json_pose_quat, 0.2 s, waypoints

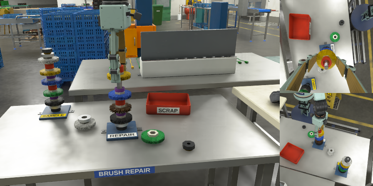R 778 441 243, 1 0 -100, -96 28 0, 83. Camera -149 468 505, 93 -10 -35, -12 -99 -2
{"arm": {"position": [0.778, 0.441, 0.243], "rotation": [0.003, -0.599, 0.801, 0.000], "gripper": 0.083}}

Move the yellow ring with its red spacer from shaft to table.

{"arm": {"position": [0.777, 0.444, 0.335], "rotation": [0.002, -0.597, 0.802, 0.001], "gripper": 0.074}}
